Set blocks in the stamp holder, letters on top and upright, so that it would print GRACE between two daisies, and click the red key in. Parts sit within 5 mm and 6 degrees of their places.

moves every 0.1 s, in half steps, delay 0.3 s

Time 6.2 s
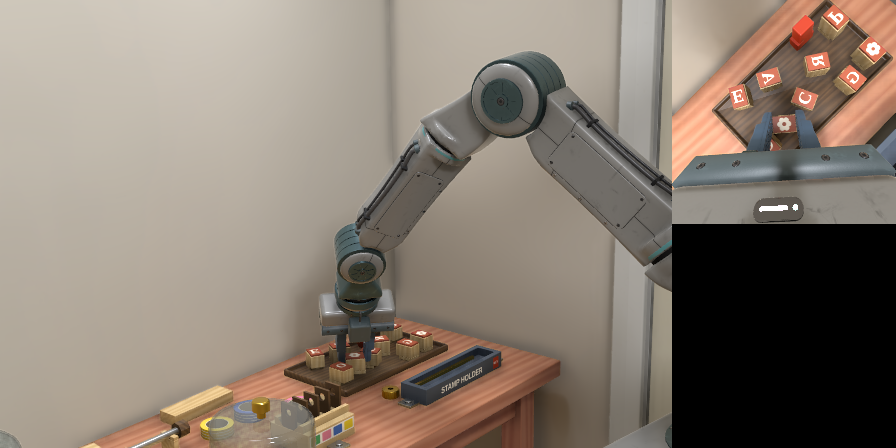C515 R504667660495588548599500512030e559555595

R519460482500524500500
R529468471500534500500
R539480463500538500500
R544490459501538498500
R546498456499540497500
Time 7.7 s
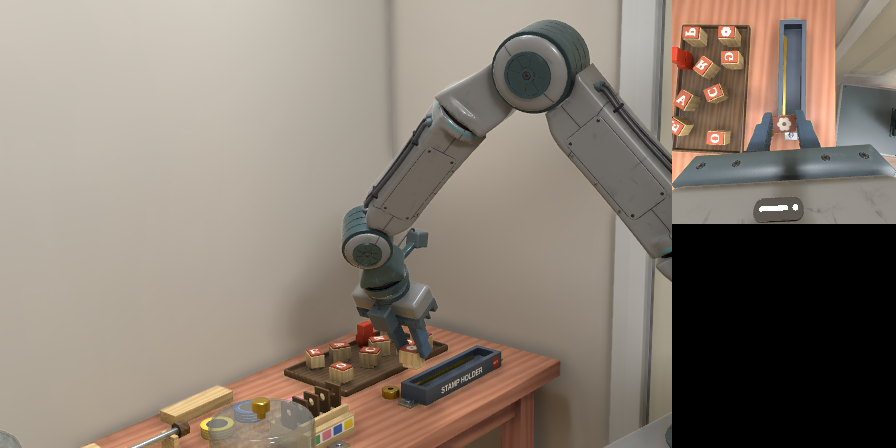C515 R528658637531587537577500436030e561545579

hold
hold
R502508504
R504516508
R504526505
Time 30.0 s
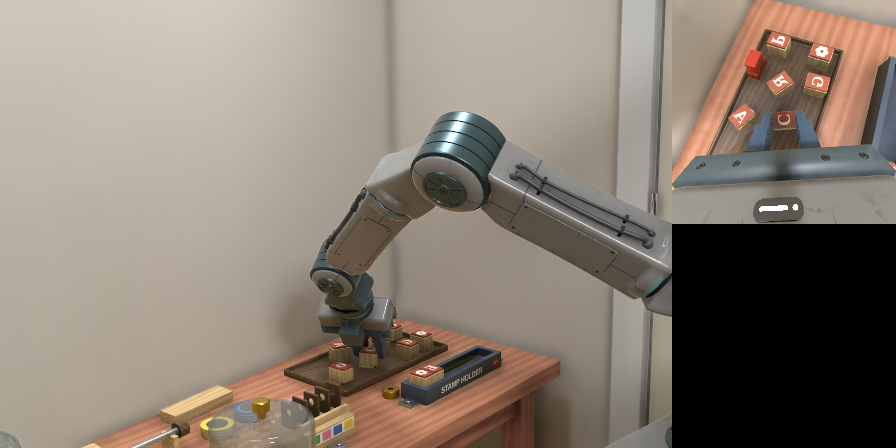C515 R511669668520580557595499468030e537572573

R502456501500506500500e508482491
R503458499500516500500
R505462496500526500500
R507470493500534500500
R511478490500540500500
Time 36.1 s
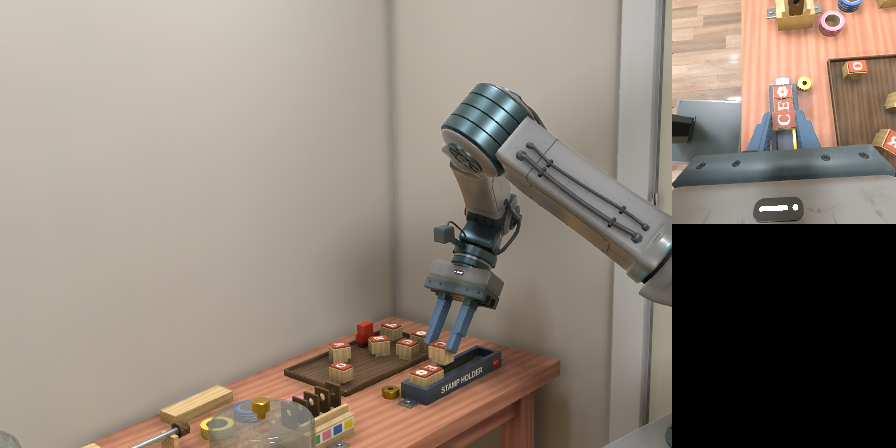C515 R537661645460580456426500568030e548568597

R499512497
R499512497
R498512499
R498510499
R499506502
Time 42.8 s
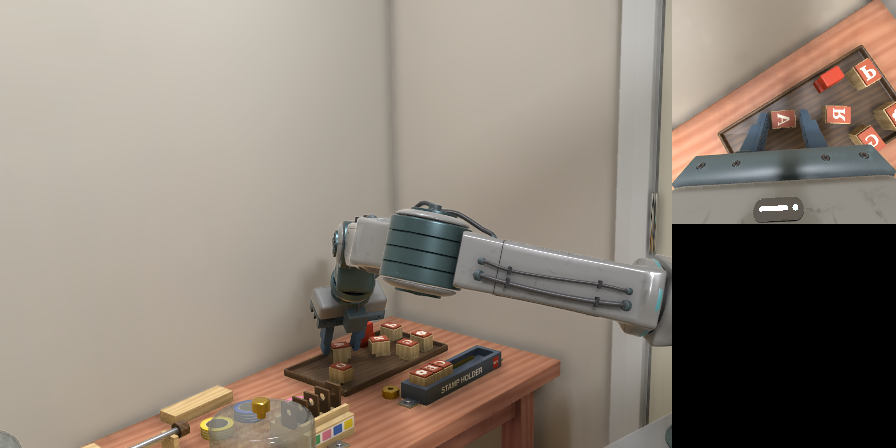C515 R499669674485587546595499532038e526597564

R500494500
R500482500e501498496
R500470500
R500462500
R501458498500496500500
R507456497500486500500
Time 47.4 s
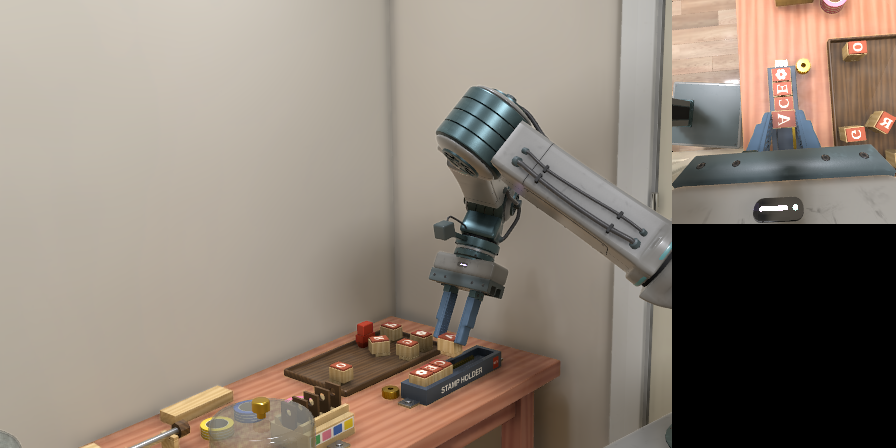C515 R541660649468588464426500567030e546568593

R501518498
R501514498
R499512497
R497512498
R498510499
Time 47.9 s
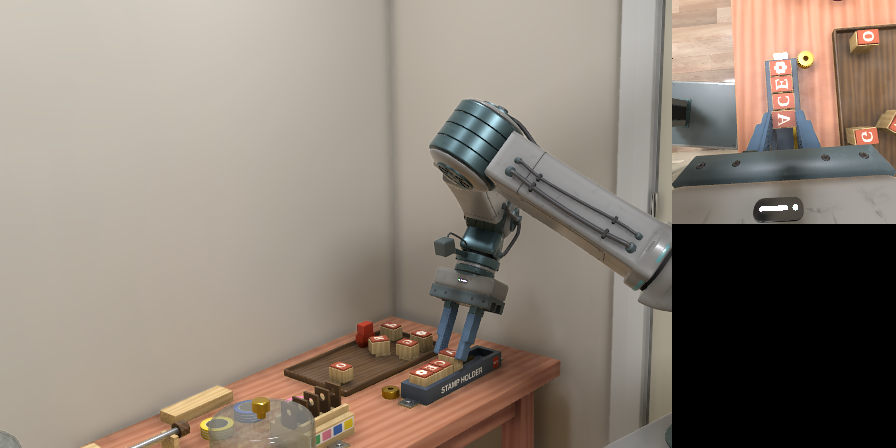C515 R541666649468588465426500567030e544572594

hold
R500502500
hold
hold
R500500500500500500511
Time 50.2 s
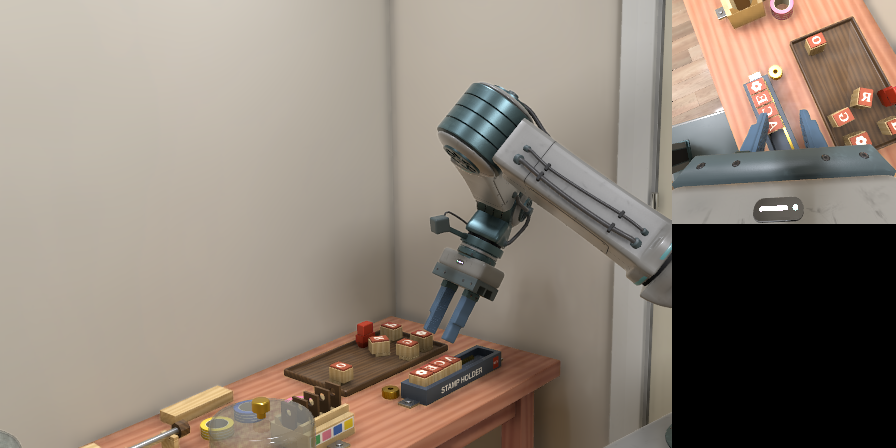C515 R536658653451584478459500591041e547565591

R482500520500540507500e495496482
R482500520500540507500e496494481
R484498521500540507500e494494480
R481498521500540507500e492496476
R481498521502542508500
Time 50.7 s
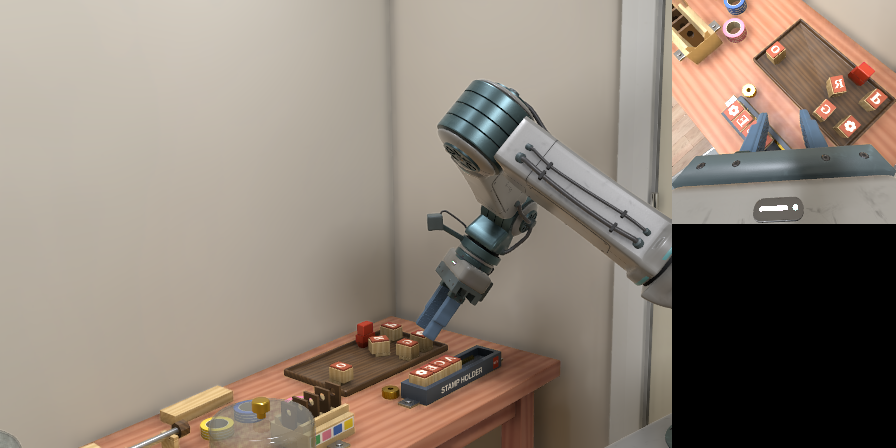C515 R532658659441581497493500600041e546564587

R482500520503542507500
R482500520503540507500
R481498521503540507500
R483500522503542507500e485506464
R482500520504542505500
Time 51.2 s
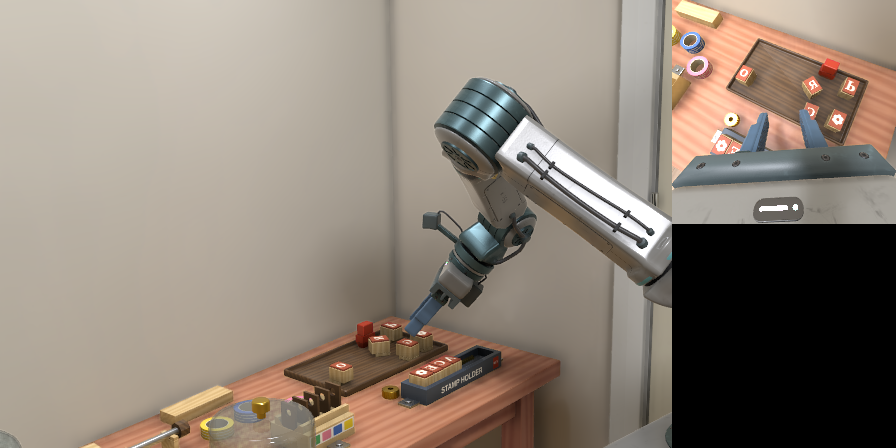C515 R527658664439577519529500596041e545563581

R482500520504540505500
R481498521506540506500
R484498521506540506500
R482500520506540506500e482516462
R484500521507542504500e481520464
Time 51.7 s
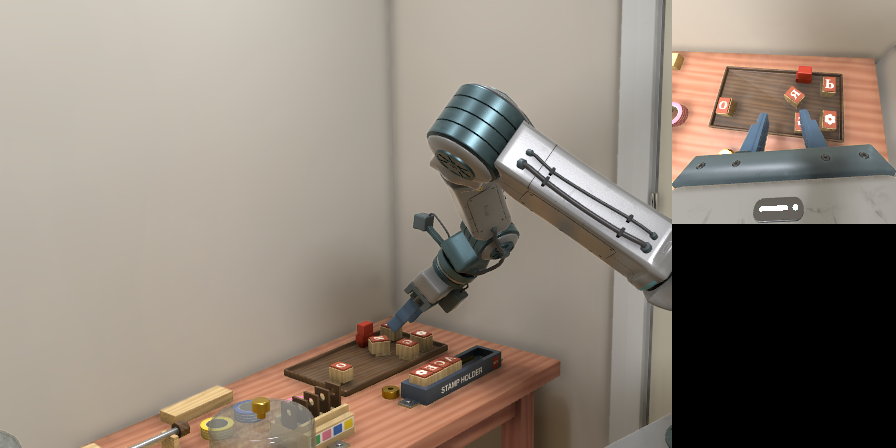C515 R523657669446573542561499579041e542564572

R485504523507542504500e480522468
R484506521505540503500e481522474
R485510519505540503500e481526478
R485512519508542503500e485524483
R487512516508538503500e489520491
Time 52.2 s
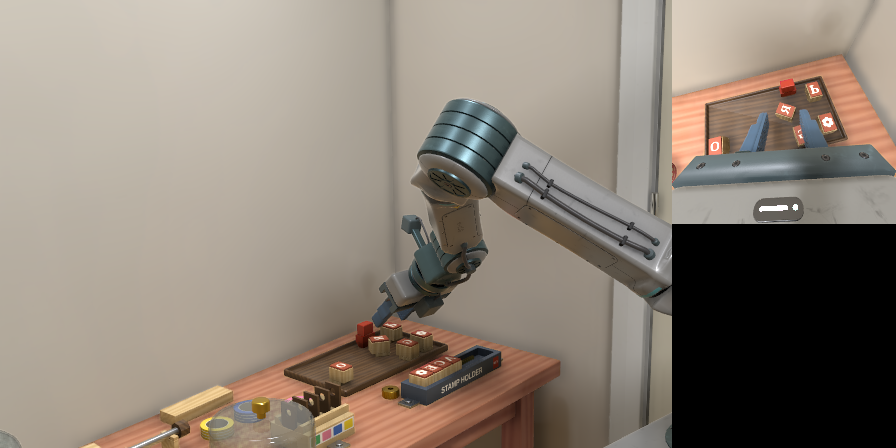C515 R519658674462568562585499553041e537569565

R492508512506532502500e493514496
R497504508504520501500e496508499
R501502503503510499500e497504501
hold
R500500500
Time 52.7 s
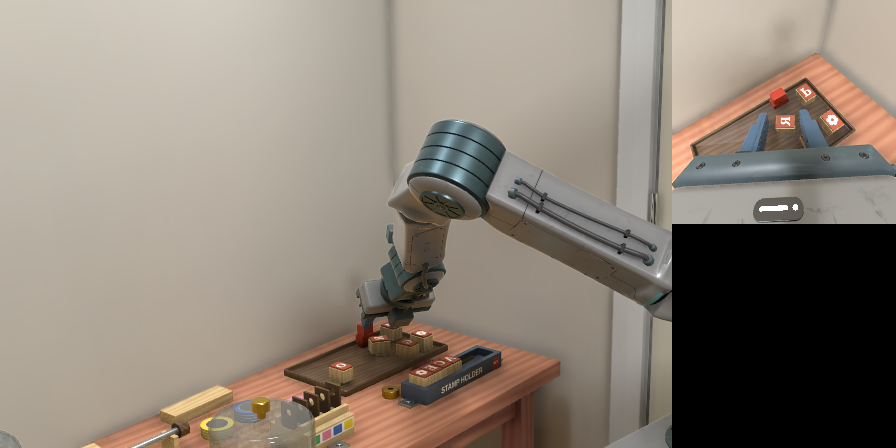C515 R516660678482564575597499524041e535573562

hold
R499502502500500500497
R498512511
R496526521
R496534521e483538515
R498534511e483538508
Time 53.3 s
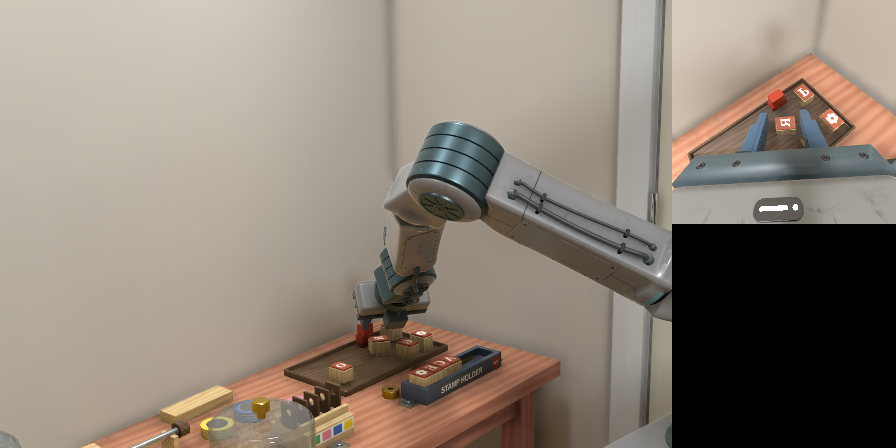C515 R516661679484563576598499521038e534574563

R499528502e486530500
R500520500e489522498
Re495512497
hold
R500500500
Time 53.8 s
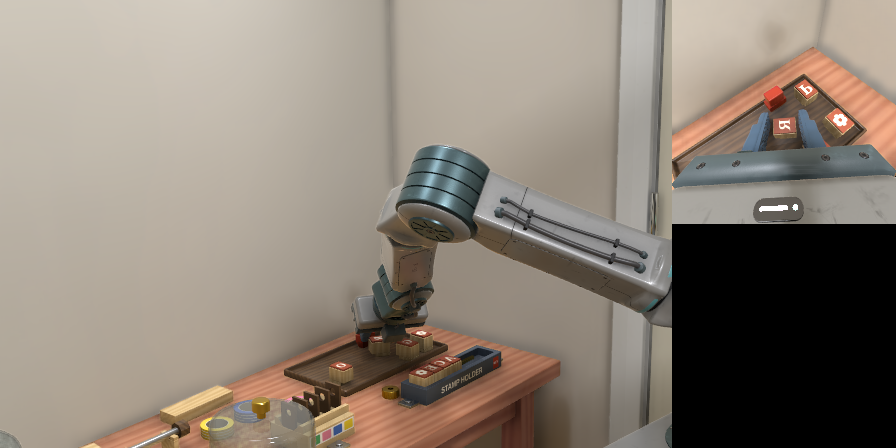C515 R515668682484563576598498521038e531582565

hold
hold
R500498500499500502462
hold
hold
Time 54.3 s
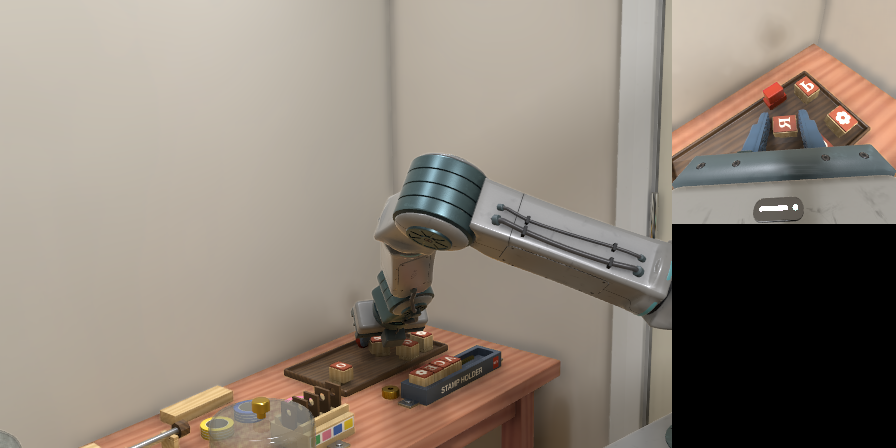C515 R515669682484563576598499521038e531582565

hold
R500494500
R502484501
R502472501
R500462500
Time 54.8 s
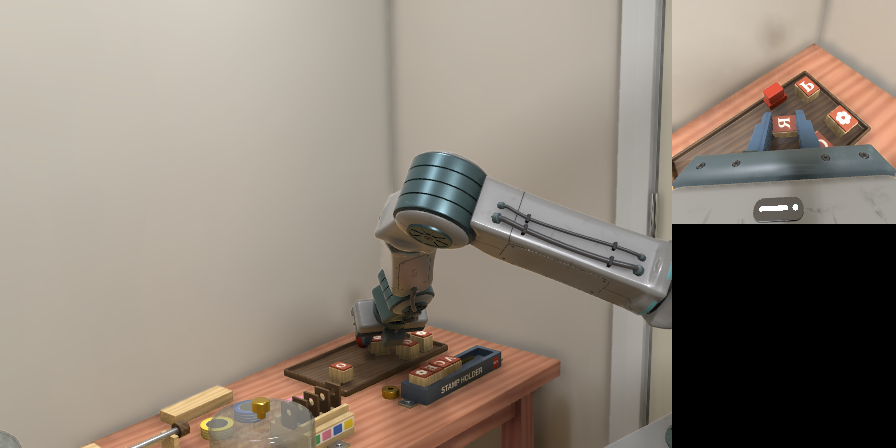C515 R515668682484563576598499521030e531582565

R502458497500504500500
R511456490498512499500
R523460484500524500500
R534466474500532500500
R542480465500536500500
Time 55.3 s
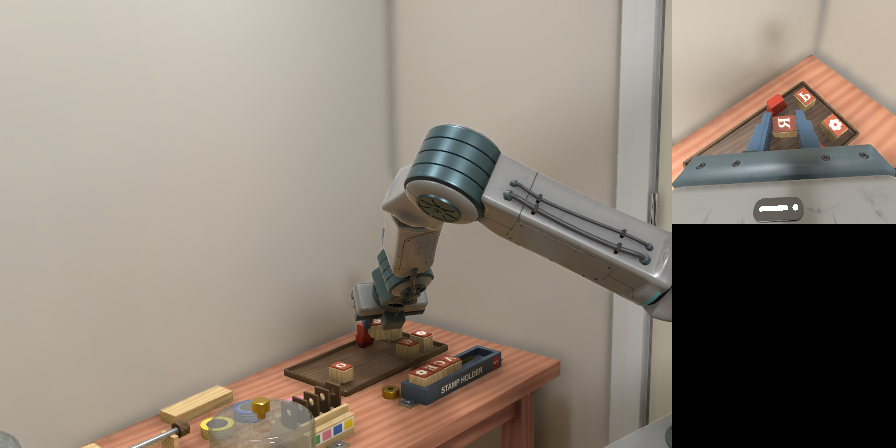C515 R516660681487564576598499518030e536571566

R547490461500538500500
R550498461499540497500e512482486
R551502459498540499500e515480495
R552502460500538500500e514480500
R552500460500538500500e513482499
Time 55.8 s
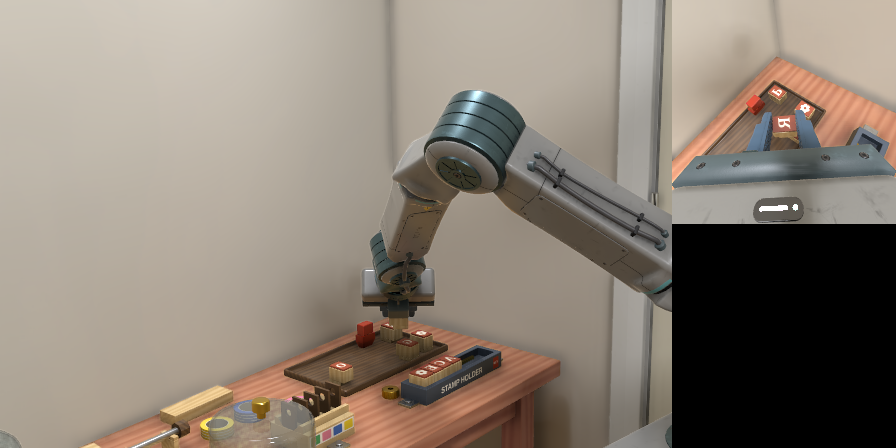C515 R526655673510563577599499488030e541564562

R549502458500538500500e511484505
R549506458498540499500e513486513
R550508461498538499500e511488519
R546510463500538500500e508492520
R540510469500536500500e506496520
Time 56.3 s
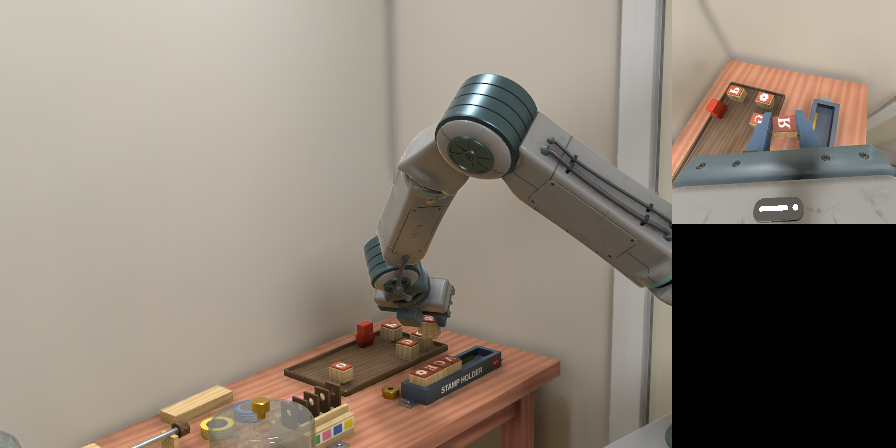C515 R539655662535563569590499456030e544559562

R530508476500530500500e505498525
R516504487498520499500e506498523
R506502494500510500500e503498514
hold
hold
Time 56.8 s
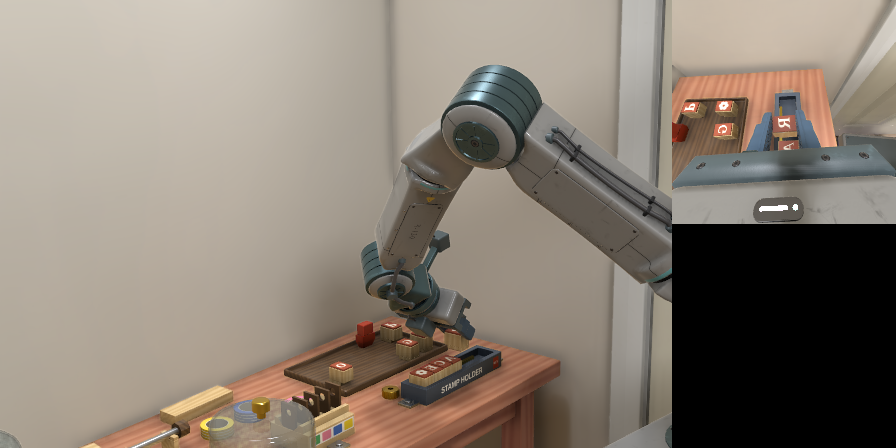C515 R547657655552563557574499433030e546558567

hold
R501508503
R502518504
R502526501
R500530500
R501526498
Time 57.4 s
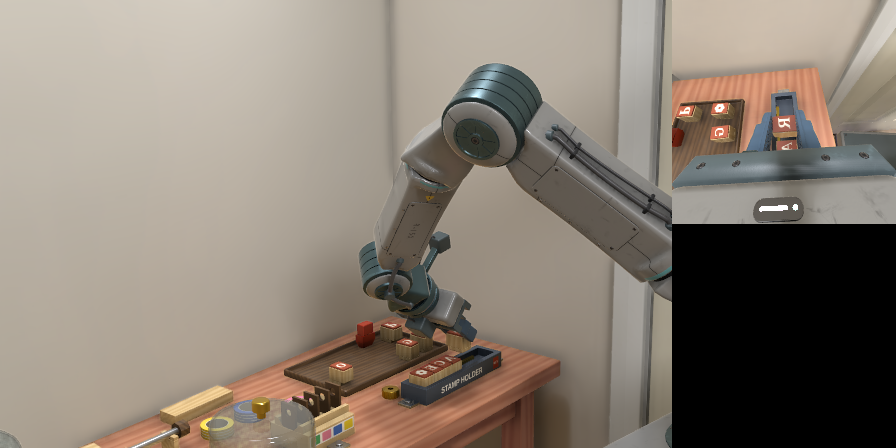C515 R548658655553563556573499432030e545559568

R501518498
R501512496
R499512497e497506508
R498514499e500504514
R500512500e502502516
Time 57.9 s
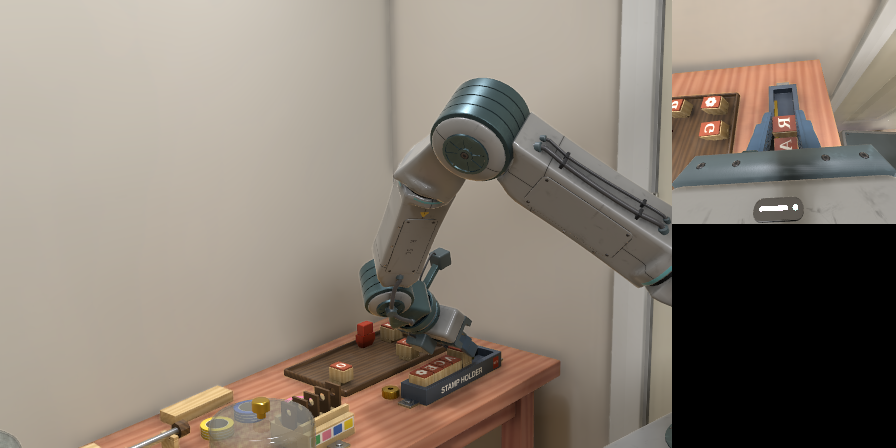C515 R548664655553563557573499432030e542562569

Re501500510
R498502499
hold
hold
R500500500500500500511
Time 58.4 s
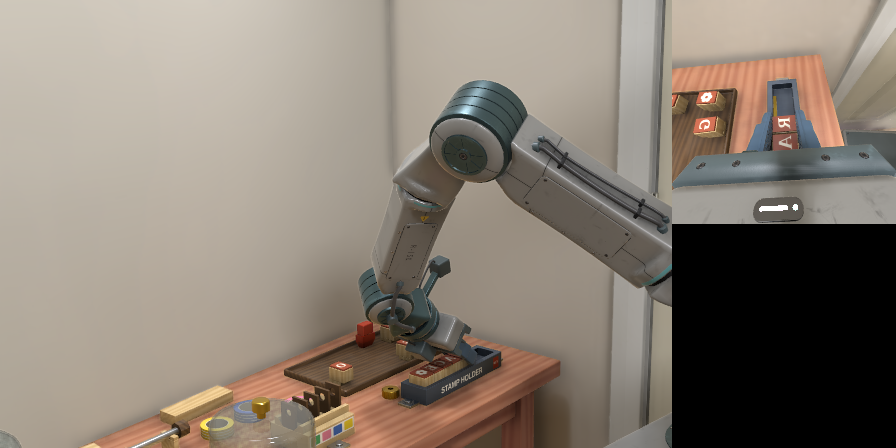C515 R547667655553563557573499432030e542563571

hold
hold
hold
hold
R502492501
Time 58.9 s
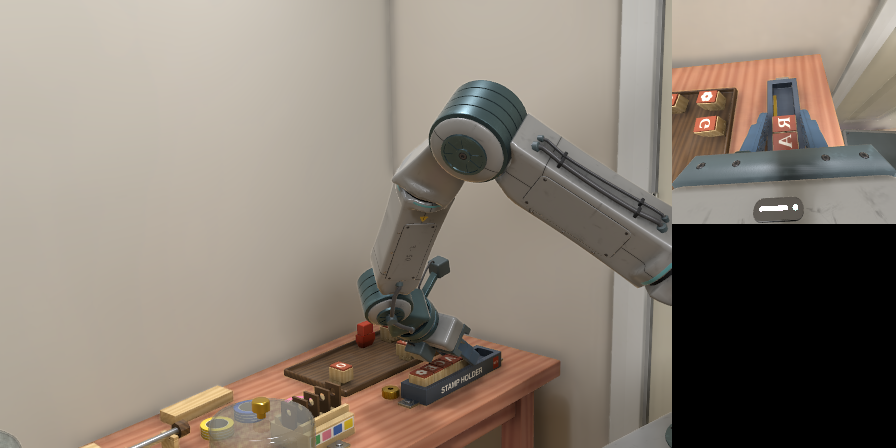C515 R547667655553563557573499432041e542563571

R502484501
R500474500
R497470501
R490468508
R482470517500498500500
R469476530
R456484541499496502500
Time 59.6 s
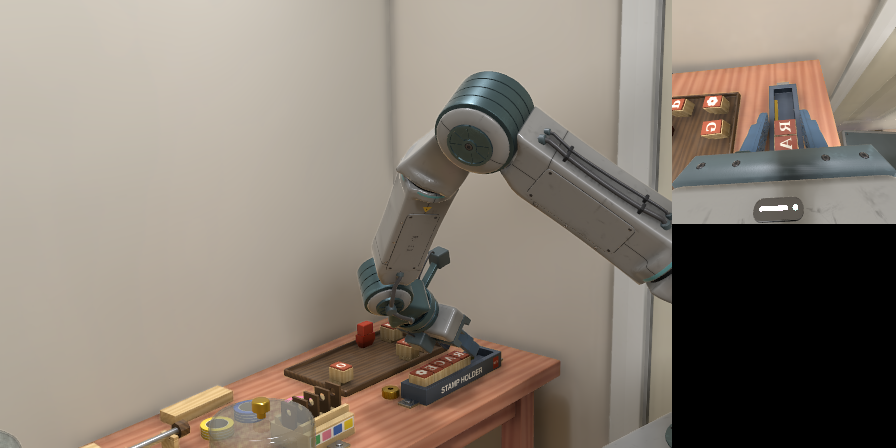C515 R547662655553563557573499432041e545559571

R447496549
R443504551497496501500
R442512548
R446514546499496502500e491536547
R460512536e495528540
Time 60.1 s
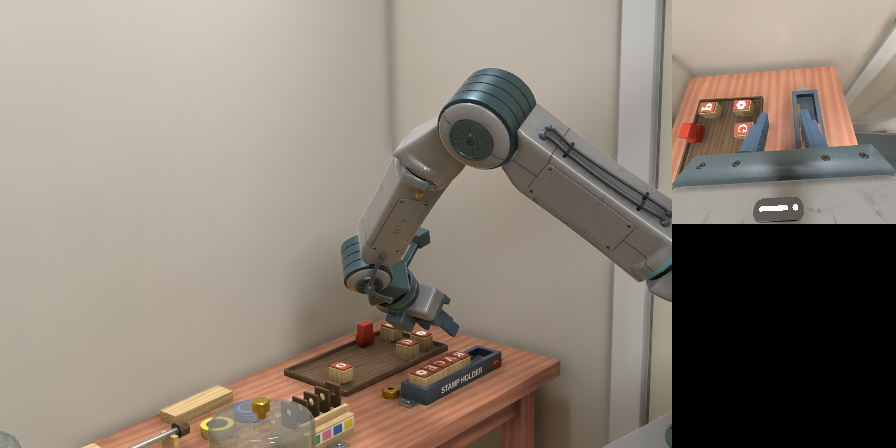C515 R537658664552564557575499434041e544563578

R475506524
R488502511
R495502504500498500500
hold
hold
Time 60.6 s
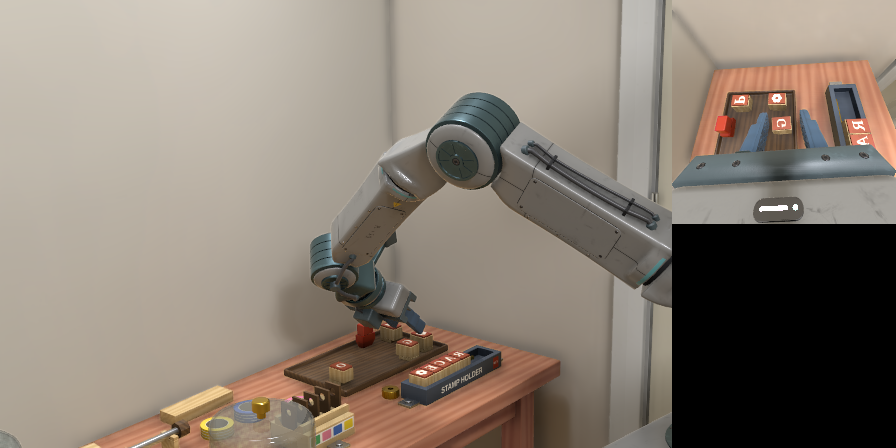C515 R527660673550564558576499435041e542569586

hold
R506512509
R513526516
R513536516
R506534509
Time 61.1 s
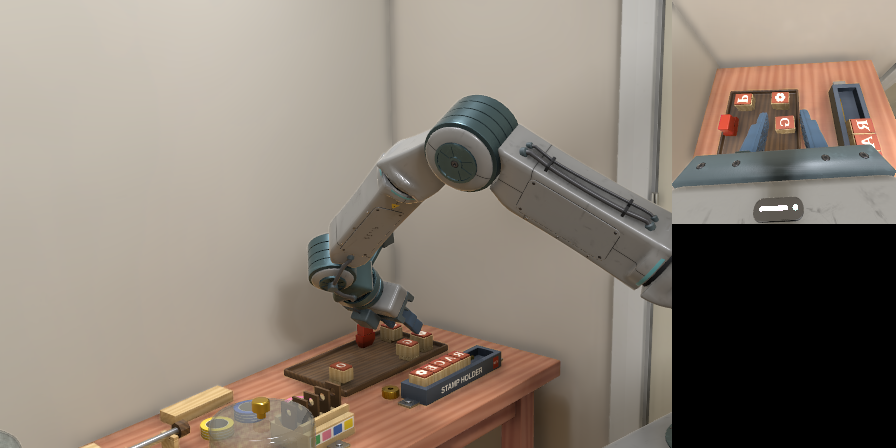C515 R527661674550565558577499436041e542569586

R502528501
R500520500
R500512500
R500504500
hold
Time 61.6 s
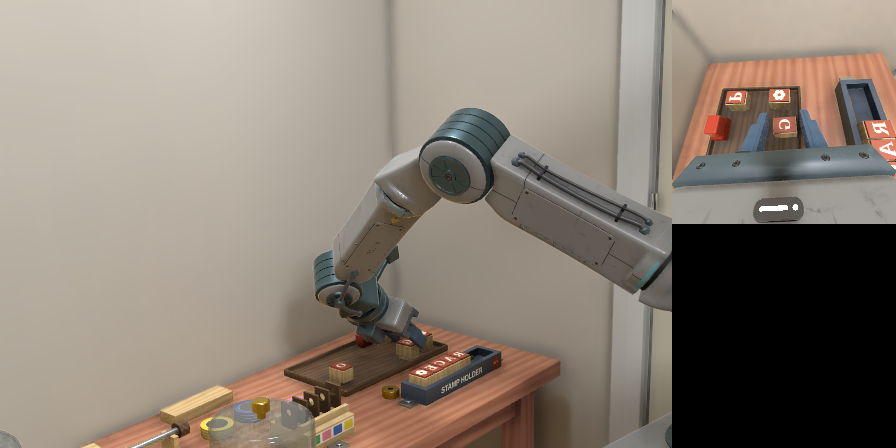C515 R528668676550564558577499436041e540574588

hold
hold
R500500500500500500460
hold
hold
hold
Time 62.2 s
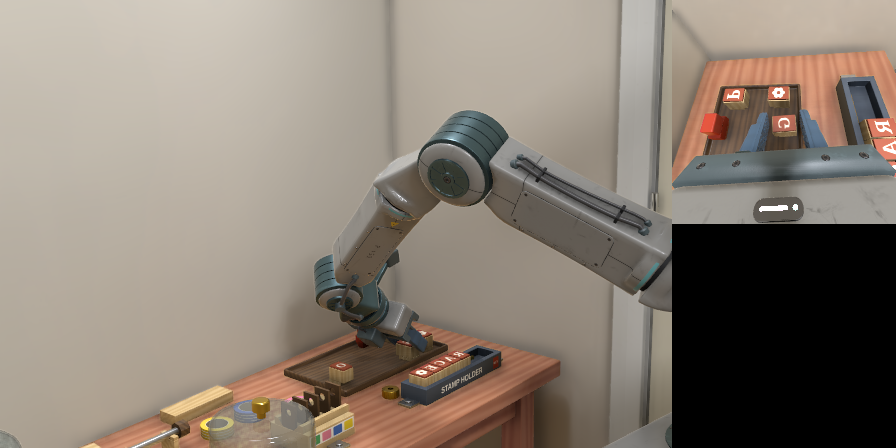C515 R528669676550564558577499436041e540574588

R500494500
R500484500
R500470500
R500462500
R507458497
R515458491
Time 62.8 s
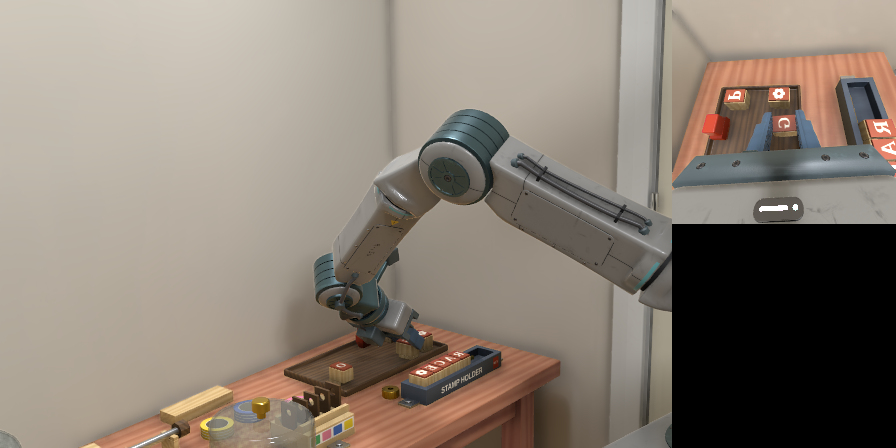C515 R528667676550565558577499436029e541572588

R528460480500502500500
R542468468500504500500
R555480460
R565496456500504500500
R563506455
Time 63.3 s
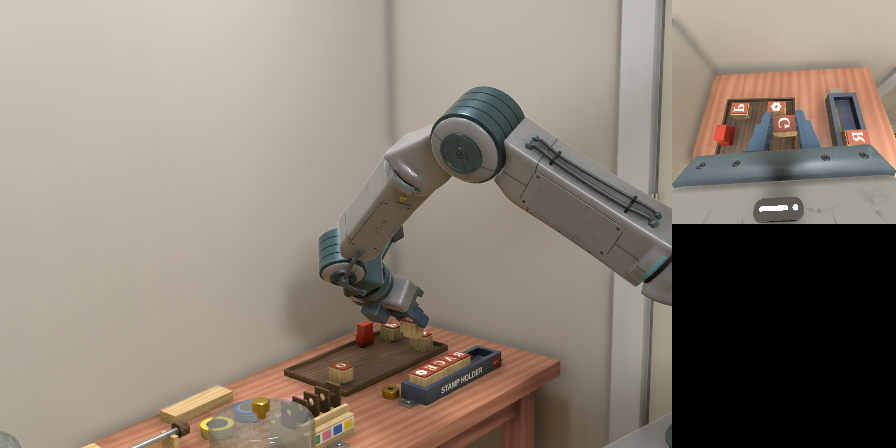C515 R532657673550565558576499435029e546563584

R560510456500504500500e511476469
R550508464e509482472
R538508472
R523504484498502499500
R512502493
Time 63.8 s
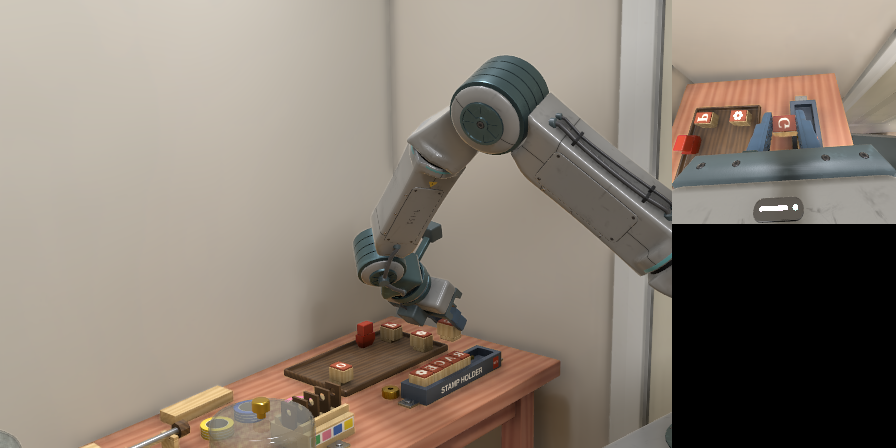C515 R547657662551565556574499433029e550555577

R503500499
hold
hold
R499508502
R501518503
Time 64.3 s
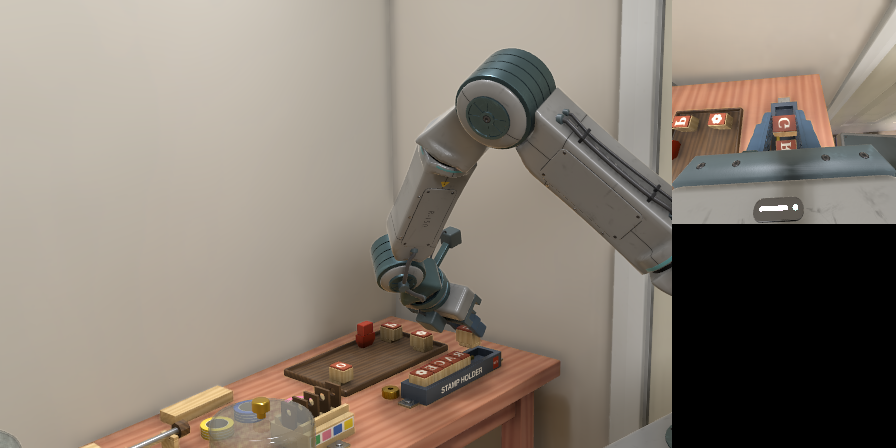C515 R551658659552565556574498433029e551554576

R499528502
R500530500
R499524497
R501518498
R499514497
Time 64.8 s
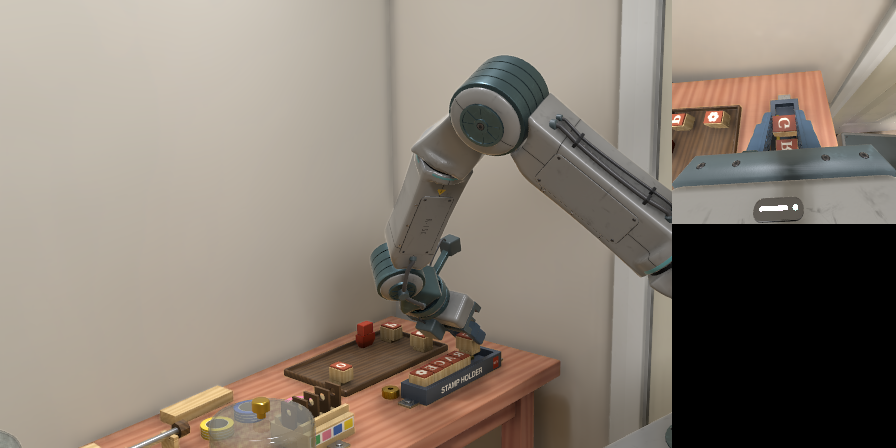C515 R551662660552565556574498433029e548557577

R499514497
R498512499
R498510499
hold
hold
